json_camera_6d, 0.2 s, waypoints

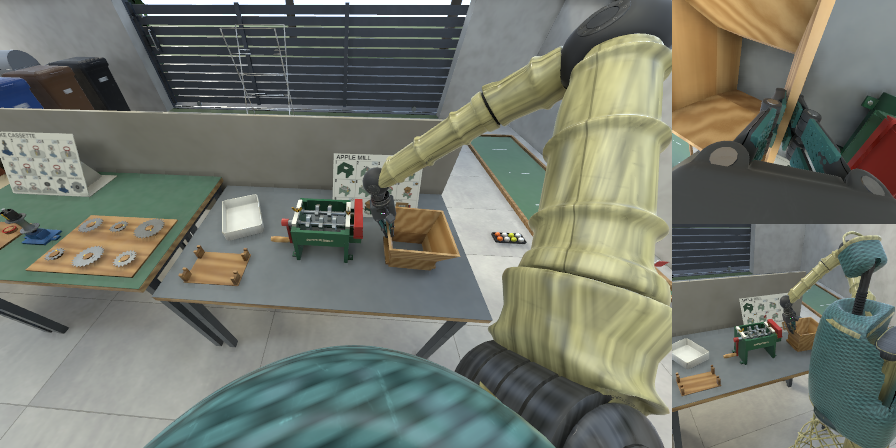R 200 22 855, 32 67 67, -94 17 28, 7. Base. Head -19 46. Camera 791, 0 -70 -72
{"arm": {"position": [0.200, 0.022, 0.855], "rotation": [-0.072, 0.721, -0.690, -0.945, 0.173, 0.279], "gripper": 0.007}, "base": [0.000, 0.000, 0.000], "head": [-0.331, 0.799]}

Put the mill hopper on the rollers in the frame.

{"arm": {"position": [0.200, 0.002, 0.834], "rotation": [-0.071, 0.721, -0.689, -0.938, 0.186, 0.292], "gripper": 0.000}, "base": [0.000, 0.000, 0.000], "head": [-0.330, 0.799]}
